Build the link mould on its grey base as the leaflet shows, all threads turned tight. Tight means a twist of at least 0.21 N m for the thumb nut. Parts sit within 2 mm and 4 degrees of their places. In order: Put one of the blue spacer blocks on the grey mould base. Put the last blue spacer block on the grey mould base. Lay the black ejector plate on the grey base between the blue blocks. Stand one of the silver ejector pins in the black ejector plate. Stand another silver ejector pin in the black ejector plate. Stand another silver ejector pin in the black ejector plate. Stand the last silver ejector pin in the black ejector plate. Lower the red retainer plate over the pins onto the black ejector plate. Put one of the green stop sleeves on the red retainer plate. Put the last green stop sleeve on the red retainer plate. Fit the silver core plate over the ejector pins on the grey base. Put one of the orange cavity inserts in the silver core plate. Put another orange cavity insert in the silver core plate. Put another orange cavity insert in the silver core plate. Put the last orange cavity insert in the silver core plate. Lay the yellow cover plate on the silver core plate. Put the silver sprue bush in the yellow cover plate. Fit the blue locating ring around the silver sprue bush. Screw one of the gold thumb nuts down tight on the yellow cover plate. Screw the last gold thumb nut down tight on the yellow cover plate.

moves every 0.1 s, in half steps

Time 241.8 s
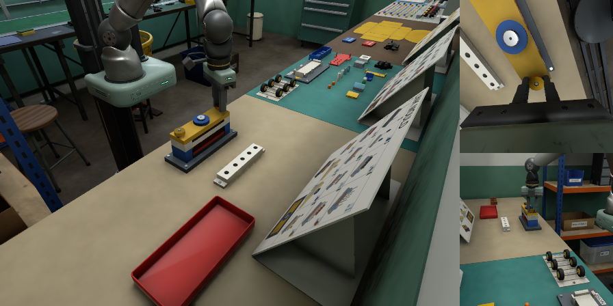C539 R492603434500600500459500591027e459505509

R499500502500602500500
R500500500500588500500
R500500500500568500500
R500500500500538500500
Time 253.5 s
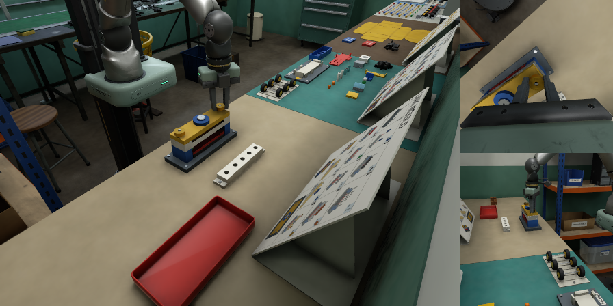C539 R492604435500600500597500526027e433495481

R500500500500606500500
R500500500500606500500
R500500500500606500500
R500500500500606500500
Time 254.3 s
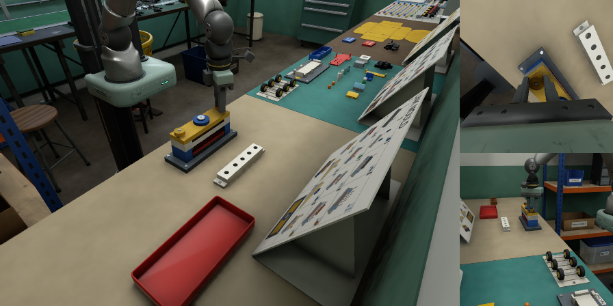C539 R493604435500600500522500402027e441496491

R500500500500606500500
R500500500500606500500
R500500500500606500500
R500500500500606500500
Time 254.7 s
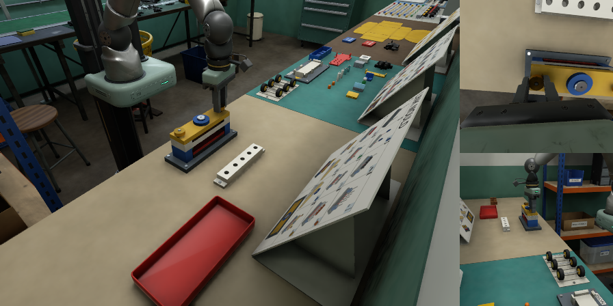C539 R493604434500600500444500417027e446497495

R498500499500606500500e526510527
R498500499500604500500
R500500500500606500500
R500500500500606500500
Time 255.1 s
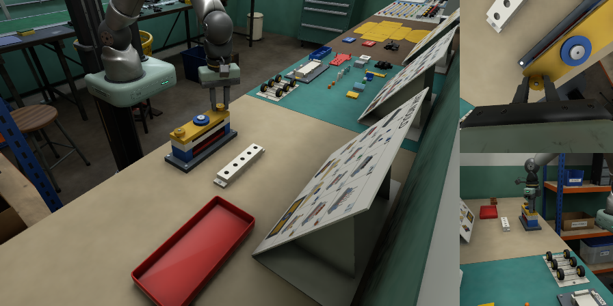C539 R492604434500600500401500483027e451500501

R500500500500606500500
R498500499500606500500
R500500500500606500500e528520527
R500500500500606500500
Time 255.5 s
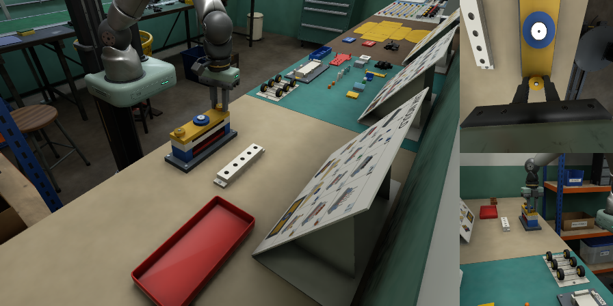C539 R492604434500600500420500560027e456503506

R499500502500604500500
R499500502500606500500
R499500502500604500500
R500500500500588500500e528526523
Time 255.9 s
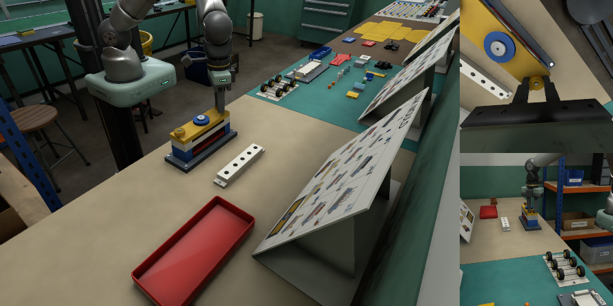C539 R492604434501600500487500599027e462508511

R500500500500568500500
R500500500500538500500
hold
hold
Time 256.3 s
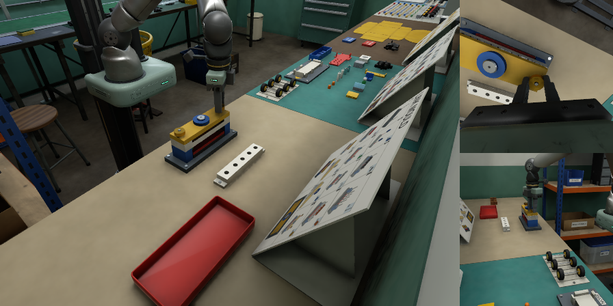C539 R492604434501600500519500598027e465511514

R500500500500500500511
R500500500500492500500
R500500500500456500500
R498500499500416500500
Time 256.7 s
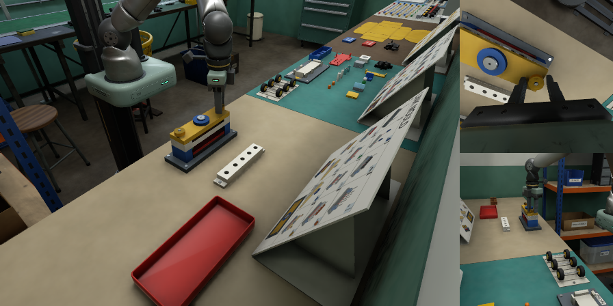C539 R492604435501600500505500600038e464509513

R498500499500396500500
R500500500500394500500
R501500498500394500500
R501500498500394500500e479484477
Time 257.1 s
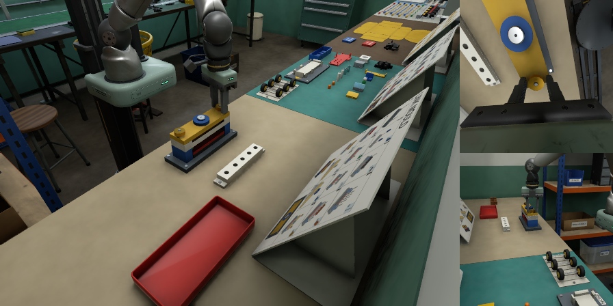C539 R492604434501600500432500573038e457504507

R500500500500394500500
R501500503500394500500
R500500500500394500500
R500500500500394500500
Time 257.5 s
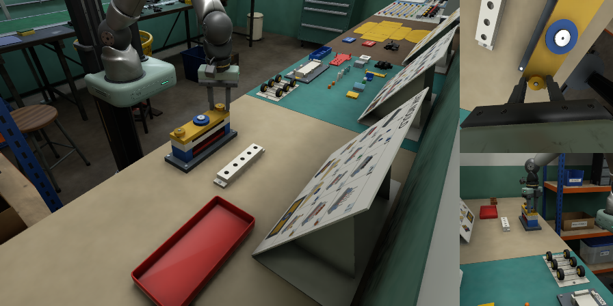C539 R492604434500600500400500501038e452500502

R500500500500396500500
R500498500500396500500
R502500501500394500500e483494481
R502500501500394500500
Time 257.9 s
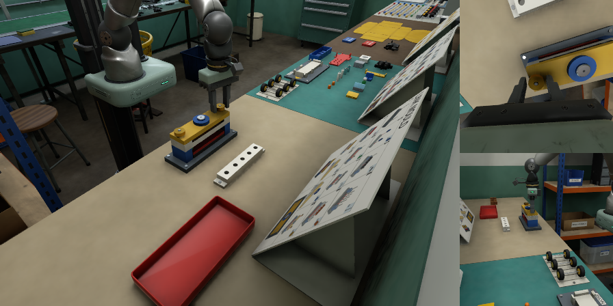C539 R492604434500600500430500428038e447498496

R502500501500394500500
R498498499500394500500
R499500502500394500500
R499500502500394500500
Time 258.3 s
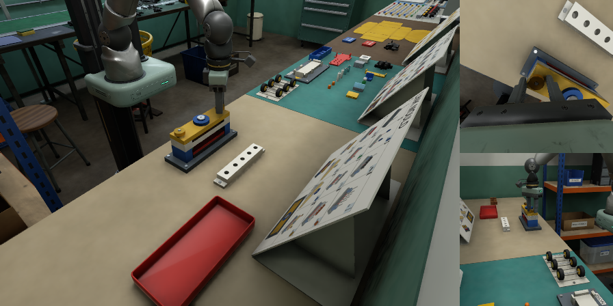C539 R492604435500600500504500400038e442496492

R500500500500394500500
R500500500500396500500
R500500500500394500500e485498484
R500500500500394500500
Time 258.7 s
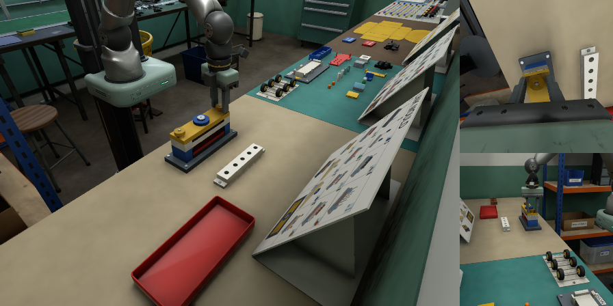C539 R492604435500600500575500434038e438496487

R500500500500394500500
R498500499500394500500
R500500500500394500500
R500500500500398500500
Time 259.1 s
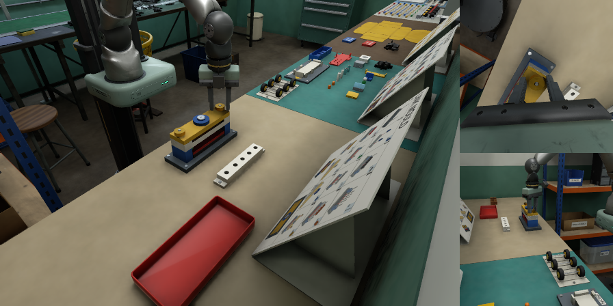C539 R492604435499600499600501508038e434495482

R500500500500412500500
R498500499501434498500
R499500502503464499500
R500500500502488501500
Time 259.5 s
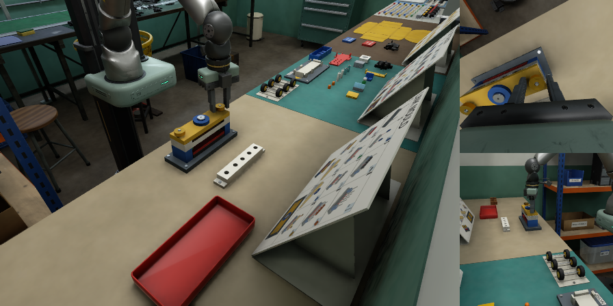C539 R492604435500600500583500556038e431496479

hold
R500500500
R499500502500500500462
R500500500
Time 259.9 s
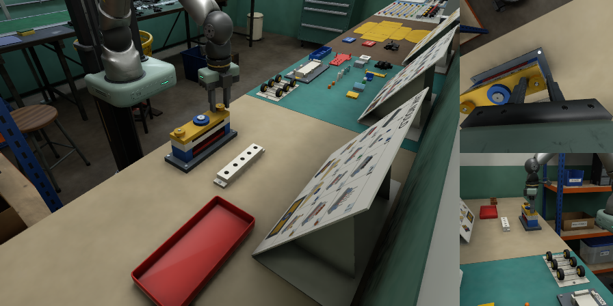C539 R492604435500600500583500556029e431496479

hold
hold
R500500500500508500500e505498508
R500500500498544499500
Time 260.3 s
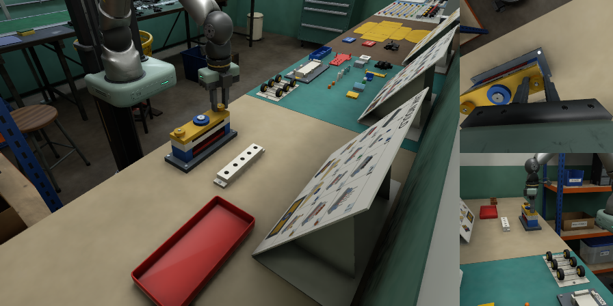C539 R492604435500600500584500554027e432496479

R500500500500584500500
R500500500500600500500
R500500500500604500500
R500500500500604500500
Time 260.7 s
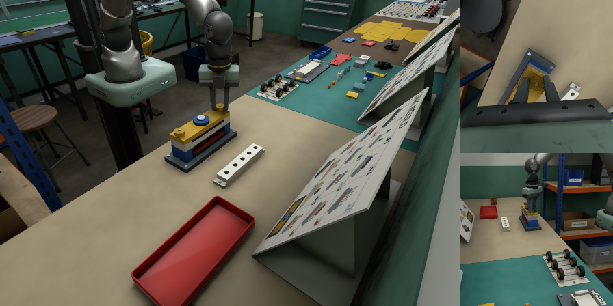C539 R492604435500600500599500488027e435495483

R500500500499604502500
R498500499499604502500
R498500499499604502500e523502525
R498500499499604502500
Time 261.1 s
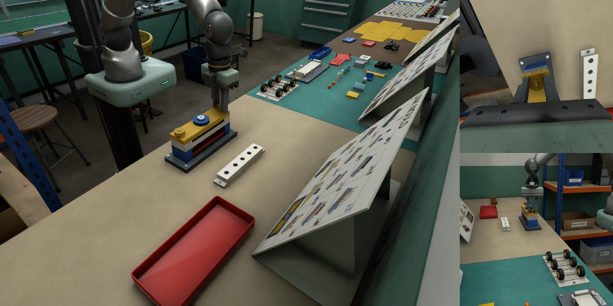C539 R493604435500600500561500421027e439496488

R498500499499604502500
R498500499500602500500
R498500499500602500500
R498500499501604503500
